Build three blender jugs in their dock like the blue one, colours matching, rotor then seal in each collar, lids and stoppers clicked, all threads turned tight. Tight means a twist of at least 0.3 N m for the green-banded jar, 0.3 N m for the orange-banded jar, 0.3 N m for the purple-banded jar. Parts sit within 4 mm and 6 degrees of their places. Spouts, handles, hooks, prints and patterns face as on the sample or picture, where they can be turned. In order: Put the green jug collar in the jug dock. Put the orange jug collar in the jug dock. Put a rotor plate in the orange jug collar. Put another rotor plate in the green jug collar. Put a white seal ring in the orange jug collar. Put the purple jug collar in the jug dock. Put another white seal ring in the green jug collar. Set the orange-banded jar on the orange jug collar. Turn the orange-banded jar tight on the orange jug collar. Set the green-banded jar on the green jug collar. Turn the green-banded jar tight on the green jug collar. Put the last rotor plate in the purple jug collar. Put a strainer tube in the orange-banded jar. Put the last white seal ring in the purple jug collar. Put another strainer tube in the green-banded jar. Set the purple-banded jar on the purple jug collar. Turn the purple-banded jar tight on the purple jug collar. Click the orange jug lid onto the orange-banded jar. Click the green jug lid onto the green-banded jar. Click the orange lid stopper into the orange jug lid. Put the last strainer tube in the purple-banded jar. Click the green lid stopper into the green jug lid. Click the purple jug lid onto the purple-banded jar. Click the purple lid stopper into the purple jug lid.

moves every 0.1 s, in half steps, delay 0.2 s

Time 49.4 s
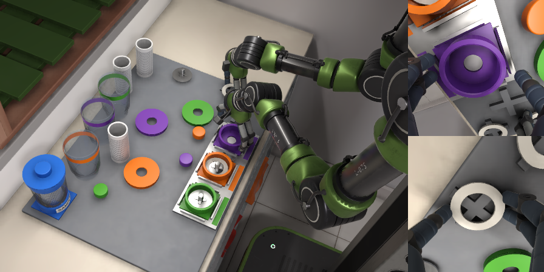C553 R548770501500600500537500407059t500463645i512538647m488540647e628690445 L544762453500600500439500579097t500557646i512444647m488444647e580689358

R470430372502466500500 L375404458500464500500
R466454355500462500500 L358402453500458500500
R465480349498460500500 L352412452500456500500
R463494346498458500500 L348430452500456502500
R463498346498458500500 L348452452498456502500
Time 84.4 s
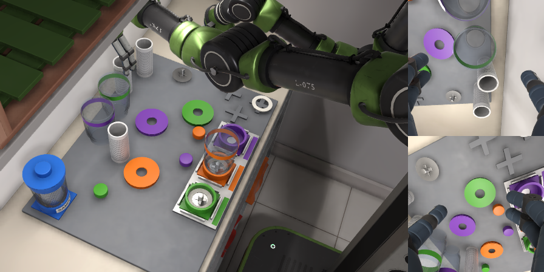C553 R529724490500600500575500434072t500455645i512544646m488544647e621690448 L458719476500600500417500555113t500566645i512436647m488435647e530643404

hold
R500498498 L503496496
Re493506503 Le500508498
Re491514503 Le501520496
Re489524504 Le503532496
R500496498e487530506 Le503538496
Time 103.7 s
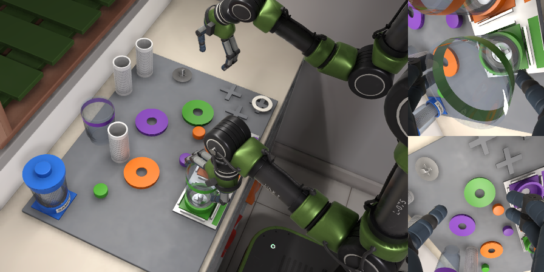C553 R529724490500600500575500434072t500455645i512544646m488544647e620690448 L523744400478587545539550422093t500556645i512445646m488446646e595690336

L494502501502642502500
L494502501502642502500
L495502503500642500500
L495502503500640500500
L497502506500640500500
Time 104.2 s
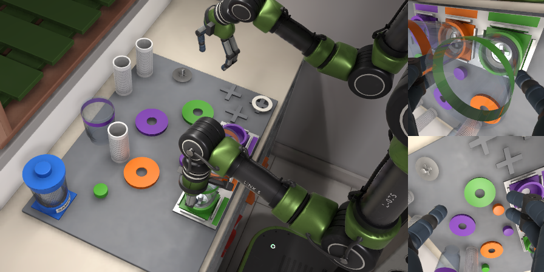C553 R529724490500600500575500434072t500455645i512544646m488544647e621690448 L522744400529587540450550429093t500555645i512445646m488446646e586690343

L499502506502640500500
L501502508502640500500
L501502508502626500500
L503502507500600498500
L503502505500566498500
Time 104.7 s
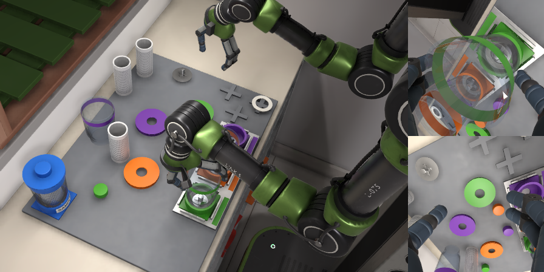C553 R529724490500600500575500434072t500455645i512544646m488544647e621690448 L522744400549587493414550510093t500555645i512445646m488445646e577690349

hold
hold
hold
hold
Lt500484500i500512501m500511501
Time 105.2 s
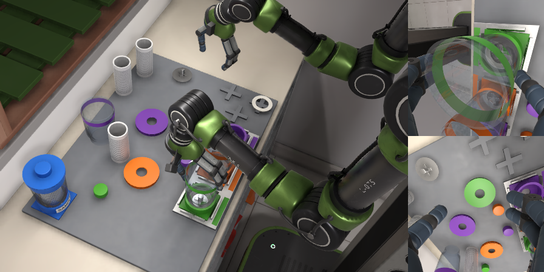C553 R529724490500600500575500434072t500455645i512544646m488544647e621690448 L522745401543587475424550541093t500555645i512445646m488445646e577690351

L502502498500496500500t500499500i500500501m500500501
L502500498500492500500t500501500i500499500m500499500
L500498498500486500500t500503500i500498500m500498500
L501498496500464498500t500503500i500498500m500498500
L501498494502436498500t500508500i500494500m500494500
L501500494502404500500t500510500i500492500m500491500
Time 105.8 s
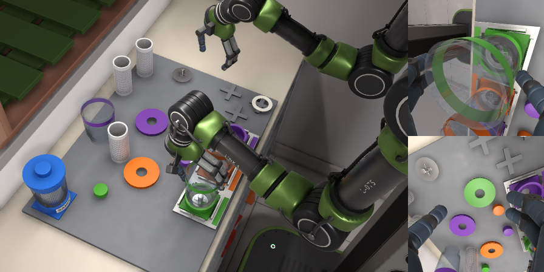C553 R529724490500600500575500434072t500455645i512544646m488544647e621690448 L522745401545587479420550534101t500559645i512441646m488441646e577690350

L503500492500382500500t500506500i500495500
L503500492500370500500t500502500i500499500m500498500
L503498492500366500500t500499501m500502500
L505498493500364500500
L507500495500364500500
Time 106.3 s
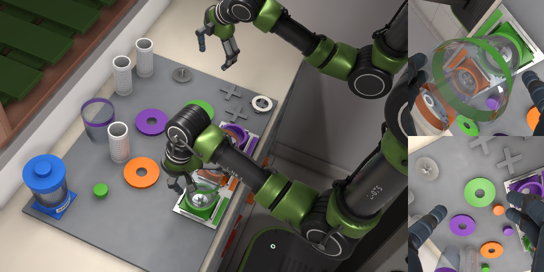C553 R529724490500600500575500434072t500455645i512544646m488544647e621690448 L522745400542587527427550454114t500566645i512435646m488435646e582690345

L507500495500364500500
L507500497500366500500
L509498497500366500500
L508498499500366500500
L508500501500364500500
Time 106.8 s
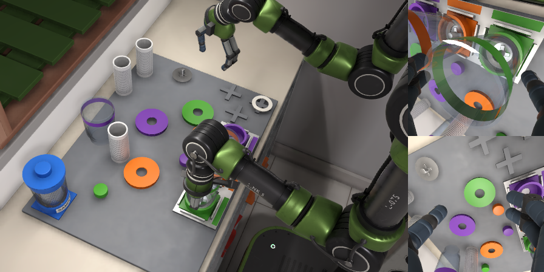C553 R529724490500600500575500434072t500455645i512544646m488544647e621690448 L523745400503587550494550414113t500566646i512436646m488436646e593690338

L508500503500364500500
L506500503500364500500
L506498503500364500500
L503498505500364500500
L503500505502364500500
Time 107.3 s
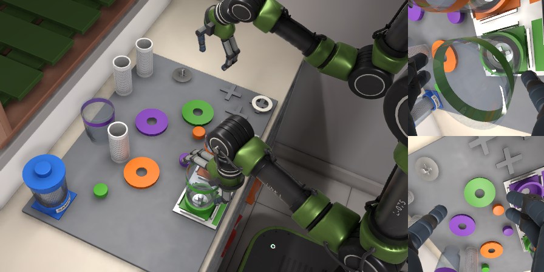C553 R529724490500600500575500434072t500455645i512544646m488544647e620690448 L523745401458587528571550451113t500566646i512436646m488436646e595689333

L503500505502364500500
L501500504502368500500
L501498504500388500500
L501498504500414500500
L502498500500448500500
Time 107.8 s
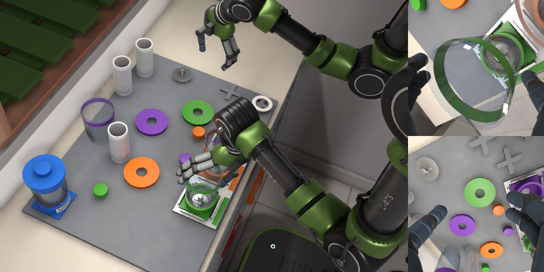C553 R529724490500600500575500434072t500455645i512544646m488544647e620690448 L523745401453586480579551534113t500566646i512436646m488436646e589690339

L502500498
hold
L502498498502500500500
hold
hold
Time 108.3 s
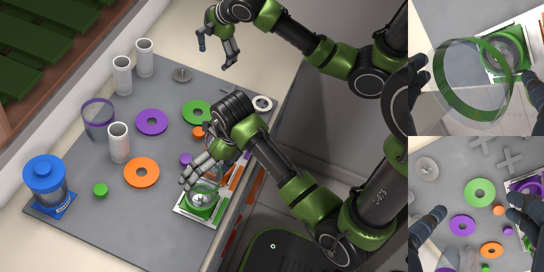C553 R529724490500600500575500434072t500455645i512544646m488544647e621690448 L523745401459586470570551551113t500566646i512436646m488436646e587690341

L500500498500500500500t500496500i500505500m500505500
Lt500495500i500506500m500506500
Lt500495500i500506500m500506500
Lt500495500i500506500m500506500
Lt500495500i500506500m500506500
Lt500501500i500506500m500506500
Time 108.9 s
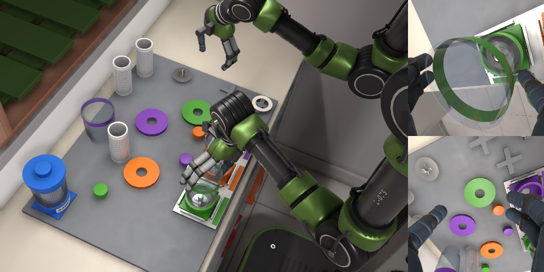C553 R529724490500600500575500434072t500455645i512544646m488544647e621690448 L523745401459586470570550551099t500560645i512444646m488444646e587690341

Lt500494501i500505501m500505501
Lt500482501i500513501m500512501
Lt500469500i500520501m500520501
Lt500468499i500522500m500522500
L502498498500504500500t500467498i500524500m500524500
L501500496500524502500t500467498
L501500494500550502500
L503502492498586502500
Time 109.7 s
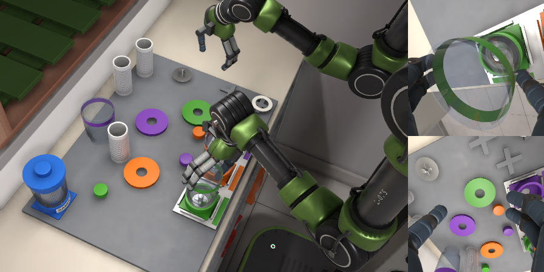C553 R529724490500600500575500434072t500455645i512544646m488544647e621690448 L523745401459587473572550548093t500558645i512447646m488447646e587690340

L504502490498616502500
L502502490498634502500
L500502490500640502500
L497502491500640502500
L497502493500640502500
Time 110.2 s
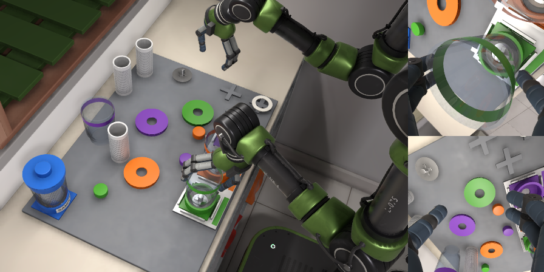C553 R529724490500600500575500434072t500455645i512544646m488544647e621690448 L523745400452587513584550479093t500558645i512448646m488448646e594689334

L497502493500640502500
L495502495500640502500
L492502497500640502500
L492502499500640502500
L492502499502642502500
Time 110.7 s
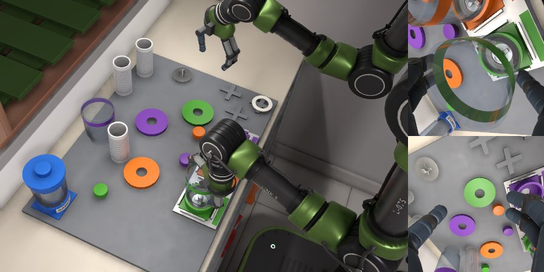C553 R529724490500600500575500434072t500455645i512544646m488544647e620690448 L523745400489587548522549416093t500558645i512448646m488448646e594690336

L494502501502642502500
L493502503502640502500
L493502505502640502500
L495502507502640500500
L497502508500642500500
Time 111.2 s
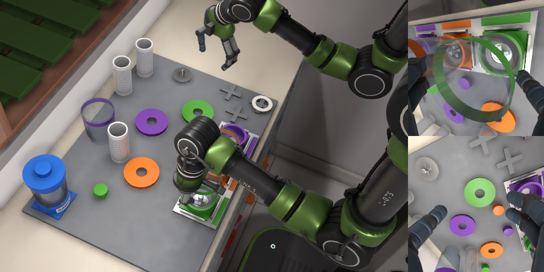C553 R529724490500600500575500434072t500455645i512544646m488544647e621690448 L522745400537587533436550441093t500557645i512447646m488448646e585690344

L498502510500642500500
L500502510502636500500
L501502508502612500500
L501502506502584498500
L502502502502548498500
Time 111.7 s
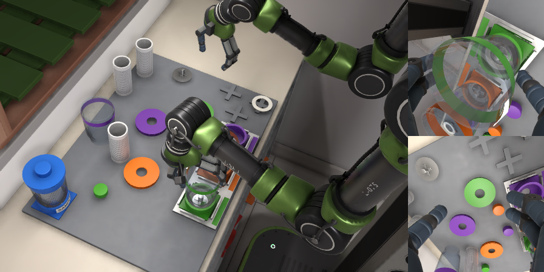C553 R529724490500600500575500434072t500455645i512544646m488544647e621690448 L522745401547587485417550524093t500557645i512447646m488448646e577690350

hold
hold
L500502500500500500500
hold
hold
Lt500475500i500517501m500517501
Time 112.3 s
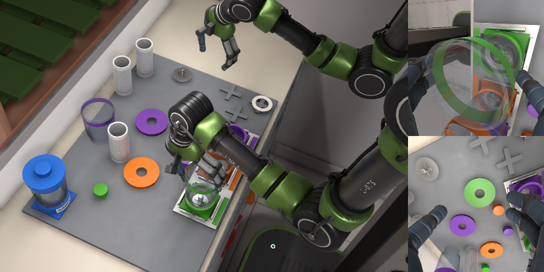C553 R529724490500600500575500434072t500455645i512544646m488544647e621690448 L522745401543587476424550542093t500557645i512447646m488448646e577690350

L500500500500496498500t500492501i500506501m500506501
L500500500500492498500t500501500i500499500m500499500
L500500498500484500500t500502500i500499500m500499500
L500500498500462500500t500503500i500498500m500498500
L501498496500436500500t500504500i500497500m500497500
L501498496502404500500t500508500i500489500m500490500
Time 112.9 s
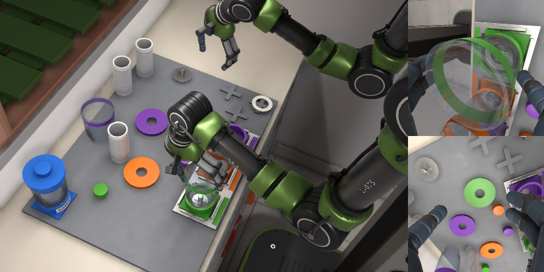C553 R529724490500600500575500434072t500455645i512544646m488544647e621690448 L522745401545587478422550537098t500560645i512445646m488444646e577690350

L501498494500382500500t500505500i500491500m500489500
L503500492500370500500m500491500
L503500492500366500500m500498500
L507500493500366502500t500499501m500502501
L507498493500366502500
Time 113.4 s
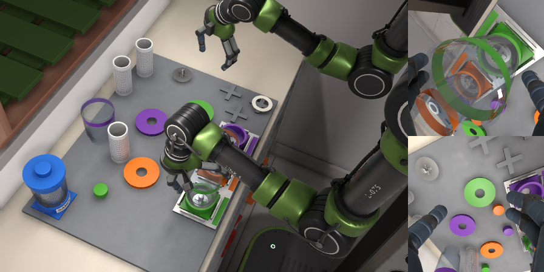C553 R529724490500600500575500434072t500455645i512544646m488544647e621690448 L522745400547586517419550470116t500567645i512435646m488432646e582690345

L507498495500364500500
L507500497500364500500
L508500499500364500500m500501500
L508500499500366500500
L508500501500364500500
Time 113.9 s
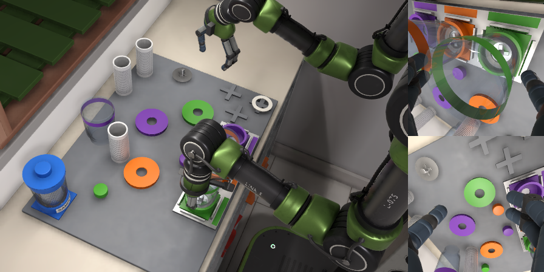C553 R529724490500600500575500434072t500455645i512544646m488544647e621690448 L523745400508587549485550415114t500566646i512435646m488435647e593690338

L508500501500364500500
L506500503500364500500
L506498503502364500500
L503498505502364500500
L503498505502364500500
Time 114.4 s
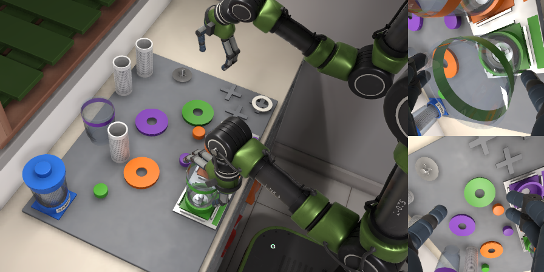C553 R529724490500600500575500434072t500455645i512544646m488544647e620690448 L523745401461587532566550444113t500566646i512435646m488436647e595689333

L503500505500364500500
L503500505500368500500
L501500504500388500500
L501498504502414500500
L502498500502448500500
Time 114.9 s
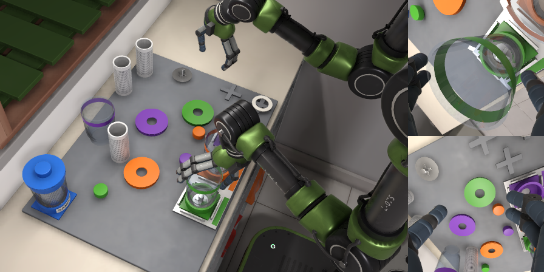C553 R529724490500600500575500434072t500455645i512544646m488544647e620690448 L523745401452586483582551527113t500566646i512435646m488436647e589690339

L502498498
hold
R502498498
hold
Lt500497500i500506501m500503500
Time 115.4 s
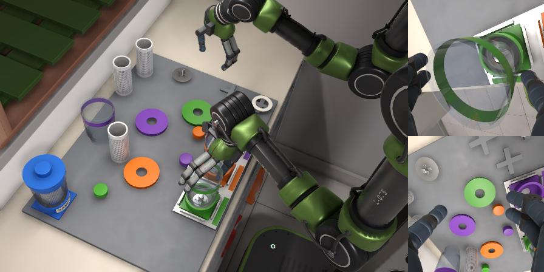C553 R529724490500600500575500434072t500455645i512544646m488544647e621690448 L523745401459586470569551551113t500566646i512435646m488436647e587690341

Lt500496500m500504500
Lm500504500
Lt500496500i500505500m500504500
Lt500496500m500504500
Li500504500m500504500
Lt500502500i500499500m500504500
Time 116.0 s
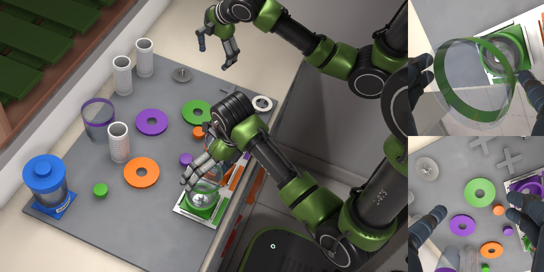C553 R529724490500600500575500434072t500455645i512544646m488544647e621690448 L523745401459586470570550551102t500562646i512442647m488443647e587690341

Lt500501500i500500499m500499500
Lt500489501i500508501m500507501
Lt500476501i500518501m500516501
L502500498500504500500t500468499i500524500m500524500
L503500496500524500500i500523500
L501502494500550500500t500468498i500524500m500523500
L501502492498586502500i500522500
L502504490498614502500
L502504490498630502500
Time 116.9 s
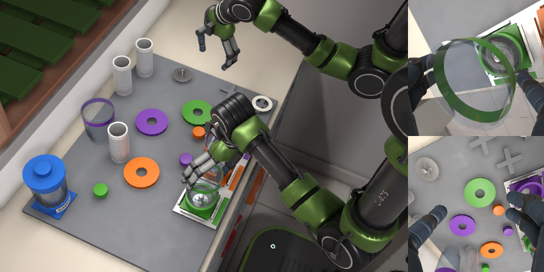C553 R529724490500600500575500434072t500455645i512544646m488544647e621690448 L523745401455587479578549537094t500558645i512447646m488447646e589690338

L502504490500636502500
L500504490500638502500
L498504489500638502500
L495504491497638504500
L495504493499638504500
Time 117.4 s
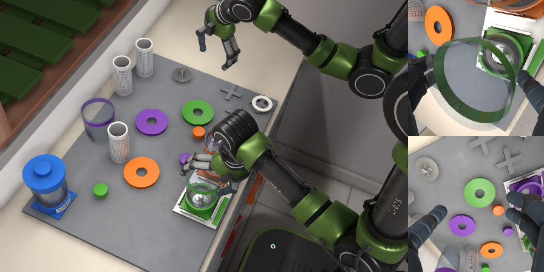C553 R529724490500600500575500434072t500455645i512544646m488544647e620690448 L523746401458587527574550455094t500558645i512447646m488447646e595689334

L493504495500638502500
L493504495500638502500
L492504497500640502500
L492504499500640502500
L492504501500638502500
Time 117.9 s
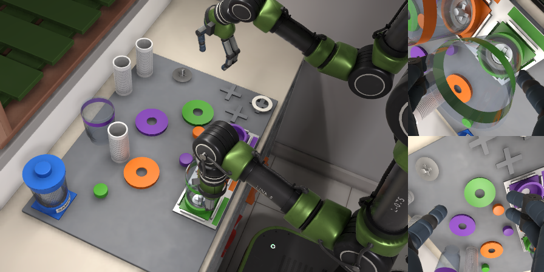C553 R529724490500600500575500434072t500455645i512544646m488544647e620690448 L523746400503587550497550413093t500557645i512447646m488447646e591690339

L493504503502636502500
L493504503502632500500
L495502505502622500500
L495502505500604500500
L497502506502586500500
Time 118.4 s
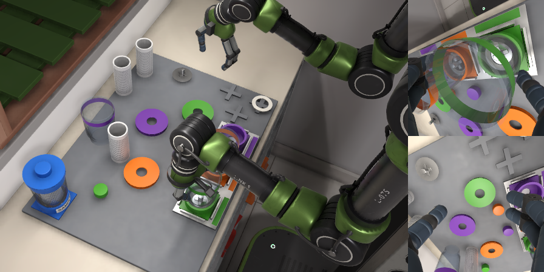C553 R529724490500600500575500434072t500455645i512544646m488544647e620690448 L522746400546587519420550466093t500557645i512447646m488446646e581690346

L497502506502562500500
L499502506504542501500
L499502504504524501500
hold
hold
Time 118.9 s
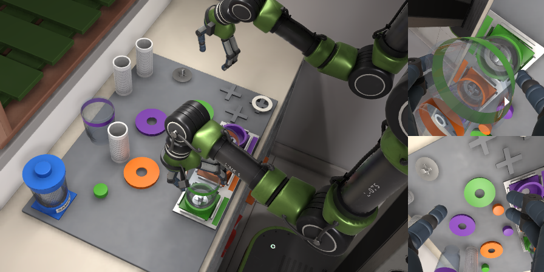C553 R529724490500600500575500434072t500455645i512544646m488544647e620690448 L522746400549587497413550501092t500556645i512447646m488447646e578690349

hold
R494510511500504500500t500504500i500496500m500496500 Lt500478500i500517501m500516501
R484526524500510500500t500512500i500488500m500488500 L501500506507504497500t500492501i500506501m500505501
R464554547500520500500t500512500i500488500m500488500 Lt500501500i500499500m500499500
R449582567500526500500t500512500i500488500m500488500 L499498506t500502500i500498500m500498500
